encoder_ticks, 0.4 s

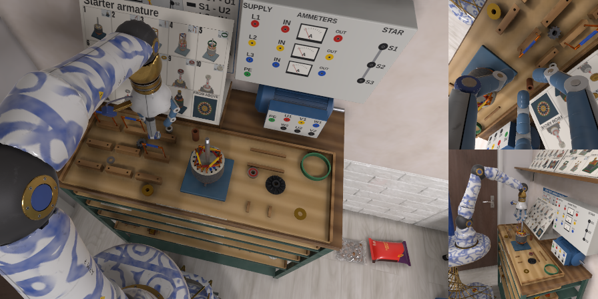R joints -37 16 -34 99 10 68 -13, 480 66 188, -2 1 -100, 97 23 -1, 29, tips 0 -23 147, 20 11 146, -19 11 147. Torso joints 506. Base. Camera 120 -158 797, 48 7 -87, 22 -97 4
1632,2233,1664,3179,2164,2824,1896,29,0,-23,147,20,11,146,-19,11,147,506,0,0,2048

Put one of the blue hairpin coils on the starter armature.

1593,2264,1669,3241,2189,2731,2061,29,0,-23,147,20,12,146,-19,11,146,506,0,0,2048
